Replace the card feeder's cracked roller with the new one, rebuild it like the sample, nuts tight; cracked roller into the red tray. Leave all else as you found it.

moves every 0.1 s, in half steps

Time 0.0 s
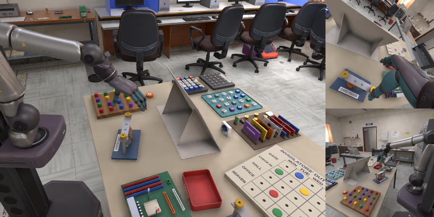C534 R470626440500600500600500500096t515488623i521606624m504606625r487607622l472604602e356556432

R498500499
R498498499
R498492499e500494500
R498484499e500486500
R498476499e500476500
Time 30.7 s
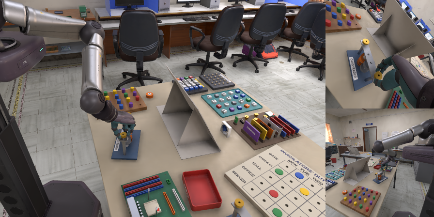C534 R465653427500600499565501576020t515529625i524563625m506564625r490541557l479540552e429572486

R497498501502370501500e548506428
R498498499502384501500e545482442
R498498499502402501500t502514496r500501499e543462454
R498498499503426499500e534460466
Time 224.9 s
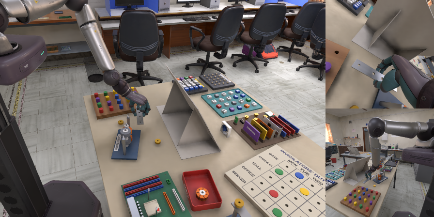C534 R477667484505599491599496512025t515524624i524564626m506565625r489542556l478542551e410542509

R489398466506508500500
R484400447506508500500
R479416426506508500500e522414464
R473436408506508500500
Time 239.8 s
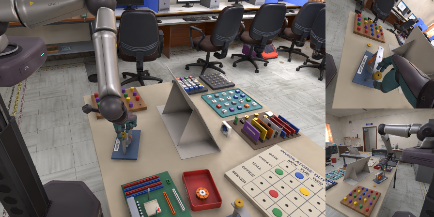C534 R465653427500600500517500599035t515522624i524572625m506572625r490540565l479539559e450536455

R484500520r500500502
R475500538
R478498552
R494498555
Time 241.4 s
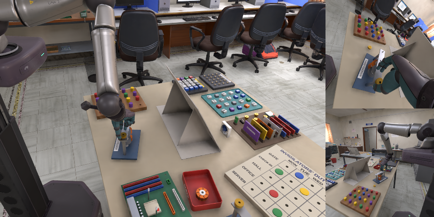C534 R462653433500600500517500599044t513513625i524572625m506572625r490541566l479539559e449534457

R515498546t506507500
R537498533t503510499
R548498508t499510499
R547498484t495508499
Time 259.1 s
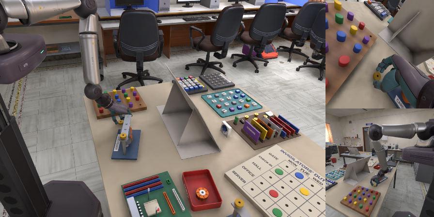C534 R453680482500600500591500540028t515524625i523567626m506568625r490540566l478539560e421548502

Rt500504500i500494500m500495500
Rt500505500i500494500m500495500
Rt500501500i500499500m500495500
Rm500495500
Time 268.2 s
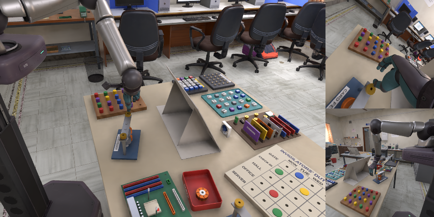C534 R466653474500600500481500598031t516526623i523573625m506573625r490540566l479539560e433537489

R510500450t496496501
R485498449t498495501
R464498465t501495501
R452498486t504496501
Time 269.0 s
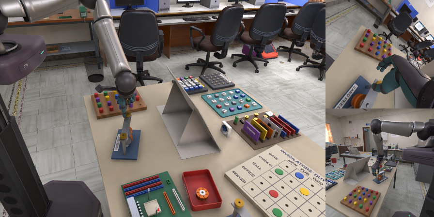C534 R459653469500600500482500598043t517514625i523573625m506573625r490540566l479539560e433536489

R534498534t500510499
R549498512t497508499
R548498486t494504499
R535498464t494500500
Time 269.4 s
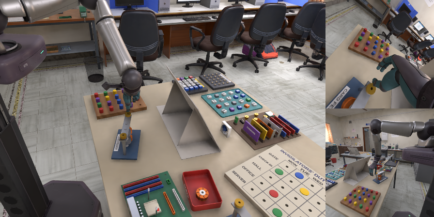C534 R466653474500600500481500598029t519528623i523573625m506573625r490540566l479539560e433537489

R511500453t494496501
R484500451t496492501
R463500462t499490502
R449500483t503489502
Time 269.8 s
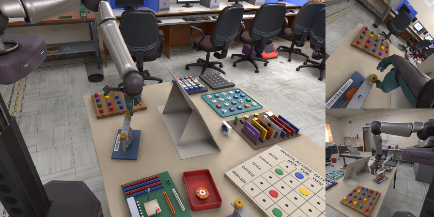C534 R466653467500600500481500598033t507524623i523573625m506573625r490540566l479539560e436538486

R450500509500500500500t508493502
R461500535t510499501e476492529
R487500546t508504500e476496529
R511498549t505508499
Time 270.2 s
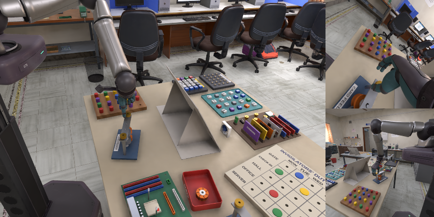C534 R460653470500600500481500598045t518512625i523573625m506573625r490540566l479539560e433537489

R532498534t501510499
R546498513t496510499
R550498487t492506499
R542500462t491501500
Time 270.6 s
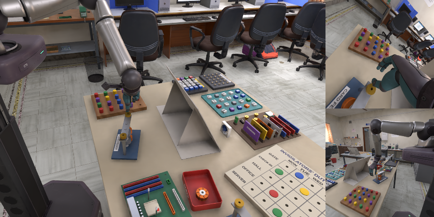C534 R466653474500600500481500598030t521528623i523573625m506573625r490540566l479539560e433537489

R519500445t492496501
R487500437t495493501
R471500446t498492501
R475498469t500495501
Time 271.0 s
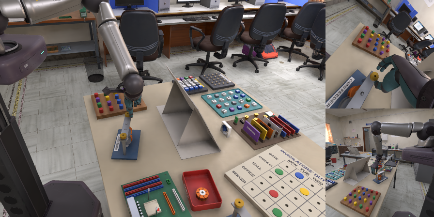C534 R466653464500600500481500598035t512523624i523573625m506573625r490540566l479539560e437538484

Rt502498500
Rt503500500
hold
hold
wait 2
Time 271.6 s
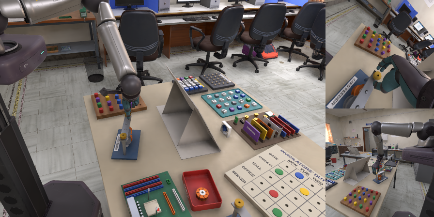C534 R465653463500600500481500598036t515521624i523573625m506573625r490540566l479539560e437538484

R479500511
R462500526
R458500542e471492538
R473498550e471494536
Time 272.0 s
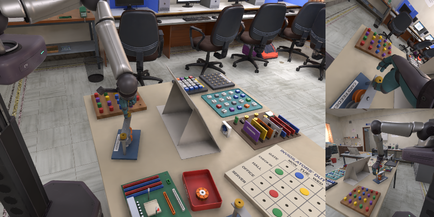C534 R461653466500600500481500598040t514517625i523573625m506573625r490540566l479539560e435537487

R500498551t501505500e480498525
R524498543t499507499
R543498523t497507499
R551498500t494505499
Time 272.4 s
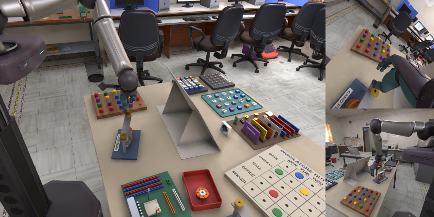C534 R462653474500600500481500598034t519524624i523573625m506573625r490540566l479539560e432537490

R541500471t494501500
R523500455t496498500
R496500449t497496501
R474498456t499495501
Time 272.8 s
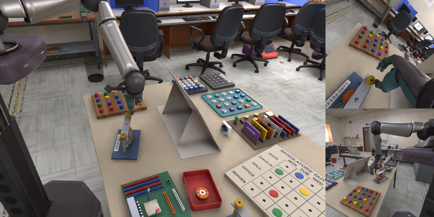C534 R468654469500600500481500598031t511527623i523573625m506573625r490540566l479539560e436538486

R456500475t502494501
R448500497t506495501
R454500525t508498501
R470498544t508503500
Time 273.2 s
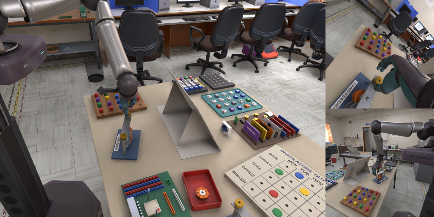C534 R461654466500600500481500598043t512515625i523573625m506573625r490540566l479539560e435537487

R498498551t506506500e480496525
R522498545t502509499e488500515
R542498524t498509499e499512504
R551498502t494507499e511514489
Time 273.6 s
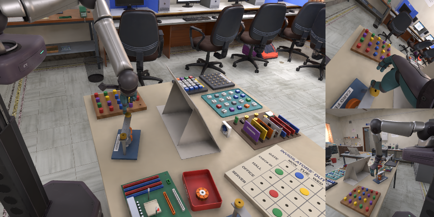C534 R462654474500600500482500598035t523523624i523573625m506573625r490540566l479539560e432537490

R542498473t492502500e519512477
R525500456t493498500
R498500448t495494501
R472500455t498493501
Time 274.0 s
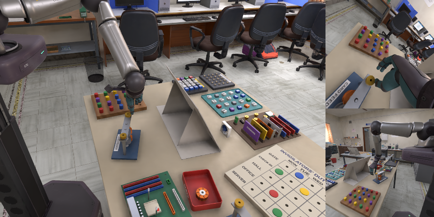C534 R468654469500600500481500598029t512529623i523573625m506573625r490540566l479539560e436539486

R451500471t501491502
R438500494t505493501
R443500526t507497501
R461498552t507502500
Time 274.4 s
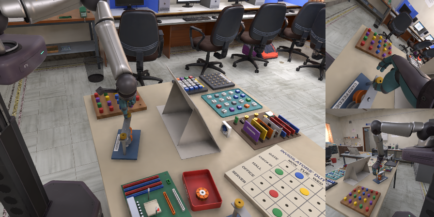C534 R460654466500600500481500598040t513517625i523573625m506573625r490540566l479539560e435537487

R498498561t504503500
R531498554t501503500e484502520
R556500528t499503500
R565500497
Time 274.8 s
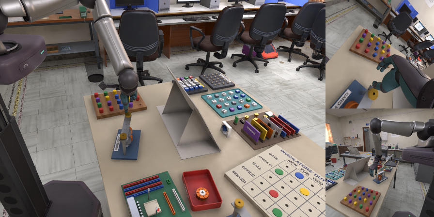C534 R463654476500600500481500598037t516520625i523573625m506573625r490540566l479539560e432537491

R553498460
R530498437
R494498431
R468498439
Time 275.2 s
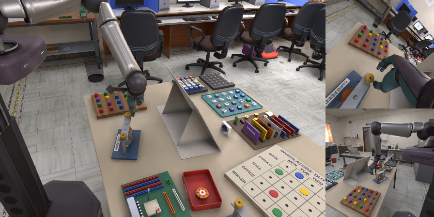C534 R469654468500600500481500598036t515521625i523573625m506573625r490540566l479539560e436539485

R464498461
hold
hold
hold
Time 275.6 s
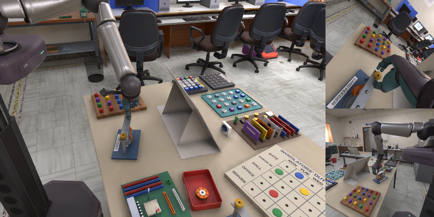C534 R465654463500600500481500598036t515521625i523573625m506573625r490540566l479539560e437539484

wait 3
R498500499t500506500i500495500m500496500
R498502499
Ri500495500m500496500
Rt500505499i500495500m500496500
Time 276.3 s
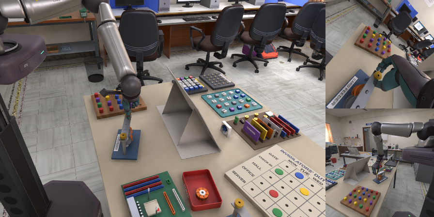C534 R465654463500600500481500598027t515526625i523568625m506569625r490540566l479539560e437539484

Rt500500499i500495500m500496500
R498498499500502500500i500495500m500496500
R498498499500514500500i500499500m500495500
R498498499500528500500
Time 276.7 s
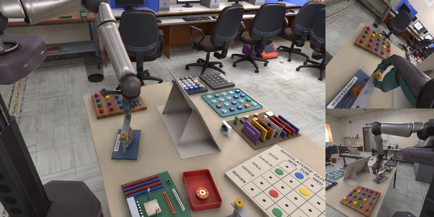C534 R465654463500600500483500599023t515525624i524564626m506564625r490540566l479539560e437539484

R499500497500546500500t500499500i500501500m500495500e497484501
R499498497500558500500t500502500i500498500m500499500
R497498497500566500500t501509499i500495499m500497499r500500498l500500498
R499498497500570500500t501514497i499493498m499495497r500500497
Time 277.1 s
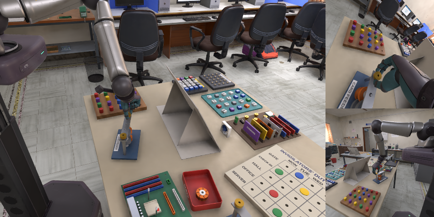C534 R465654463500600500514500599022t515526624i524563626m507563626r490540566l479539559e437535483

R499500497500572500500t501511498l501500497
R499498497501572498500t501511497i499494498m499493497r500500497e491476507
R499498497501570498500r500500497l501501497
R499498497501570498500
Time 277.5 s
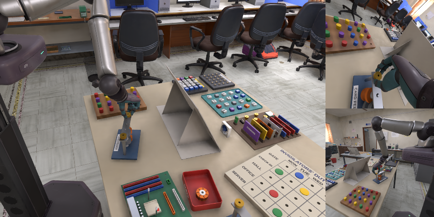C534 R465654463500600500554500584020t514527624i524562625m506562625r491540562l479540556e436531484

R499498497500570500500t502511497r500500497l500500498
R499498497500568500500l500500498e479482522
R499498497500560500500r500501497l500500498
R499498497500548500500
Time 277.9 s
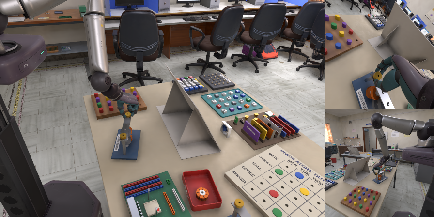C534 R465654463500600500582500557019t514527624i524562625m506562625r491540559l479540553e433527487

R497498497500530500500r499501498l500501498
hold
Rt504513497i498494498r499501499
Rt504515496i498493498m500493497l500501499
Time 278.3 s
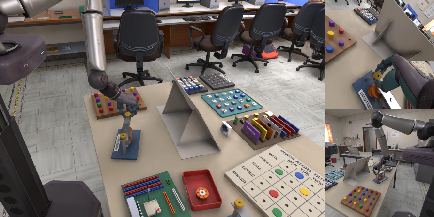C534 R465654463500600500589500546019t513527624i524562625m506562625r490541557l478541552e432526488

Rt504516495i498492497m500492496r500502499
Ri498491497
R499498497500502500500t504516496m500492497
hold
R499498497500508500500
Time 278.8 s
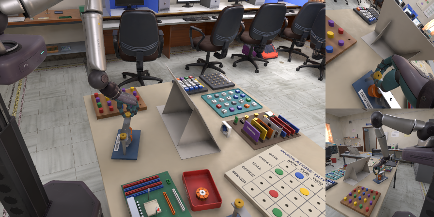C534 R465654463500600500589500545019t514528624i524562625m505562625r490543556l478542551e432526488

R499498497500520500500
R499498497500536500500
R499498497498550499500
R499498497499560497500
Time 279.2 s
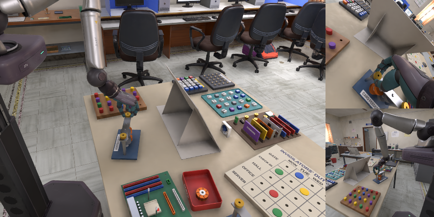C534 R465654463500600500597500525019t514527624i524562625m506561625r490543556l478542551e430525490

R499498497501564498500
R499498497501564498500
R500498496500564500500e453498544
R500498496500564500500t506517495
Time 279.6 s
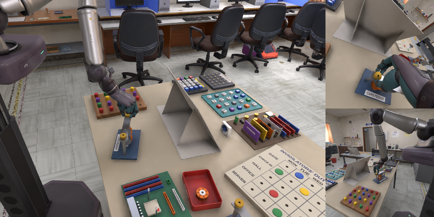C534 R466654462500600500599500487018t512527624i524562625m506559624r490543556l478542551e423524496

R499498497500564500500
R498498499500560500500t508517495m500496498
R499498502500552500500
R499498502500538500500
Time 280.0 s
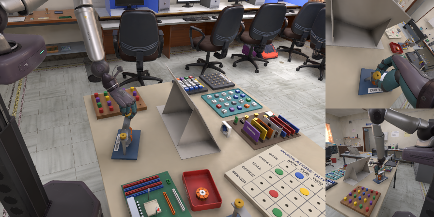C534 R465654462500600500589500455017t511528623i524561625m506560624r490543556l478542551e414525504

hold
Rt511516496i498491497
hold
Rt512516495
hold
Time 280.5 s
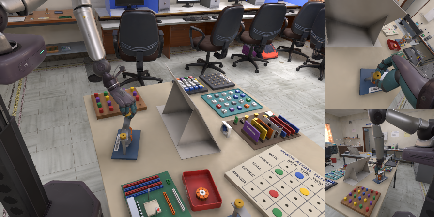C534 R465654462500600500586500450017t510529623i524562625m506560624r490543556l478542551e411527507

Rt510512497i498493498m500496499
R501496503t503504499i499497499m500499499
Rt500499500i500501500m500501500
Rt500497500i500503500m500503500
R500496500t501495500i500505500m500505500
R498488499t504484500i500517500m500519500r500498504l500498504
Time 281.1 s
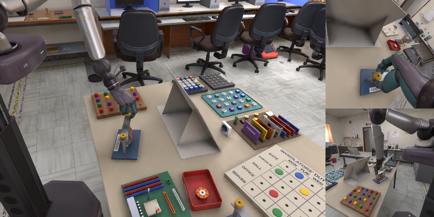C534 R465654463500600500586500450024t509525623i523565625m506564625r490543556l478542551e410526507

R497482497t505474500i500524500m500527500r500499504l500499503
R497476497t504482500m500521500r500498507l501498506
R497470497t502492500l500500503
R497448497r500500503l500500503
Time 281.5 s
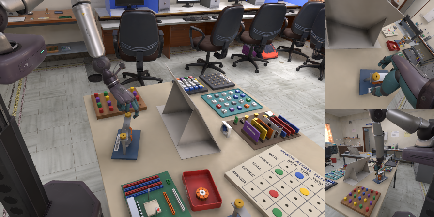C534 R465651463500600500587500450070t514503624i523588625m506589625r490541563l478540556e410523506

R494424498i500501500r500500502l500500502
R485404494r500500502
R473400492
R451410483r500500502l501500501
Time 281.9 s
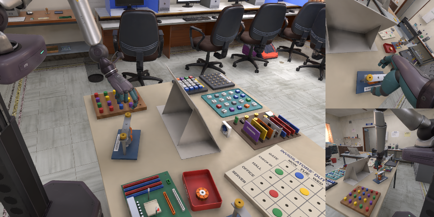C534 R464636462500600500587500450070t514504624i523589625m506589625r490541565l478540558e404510504

R431432478
R416460474
R413486476l500499501
R431506480
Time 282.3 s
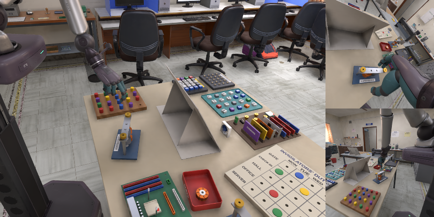C534 R451628459500600500587500450070t514504624i523589625m506589625r490541566l479540559e397500502

R454514485e491514514
R478512492e496516511
R489508494e497510507
Re499504502
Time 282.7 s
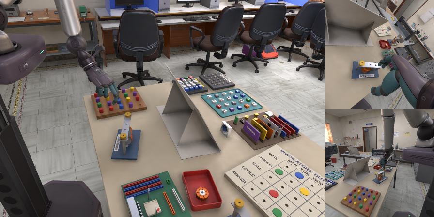C534 R445630457500600500587500450070t514504624i523589625m506589625r490541566l479539560e396501504

hold
R499498497
hold
hold
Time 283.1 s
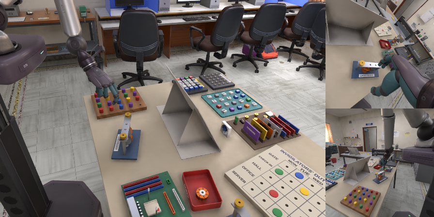C534 R445630457500600500587500450070t514504624i523589625m506589625r490541566l479539560e396501504

hold
hold
hold
hold
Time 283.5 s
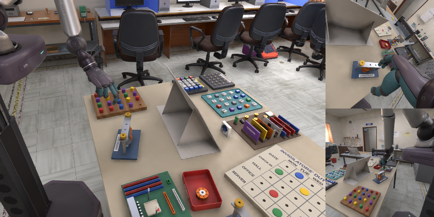C534 R445630457500600500587500450070t514504624i523589625m506589625r490541566l479539560e396501504

done
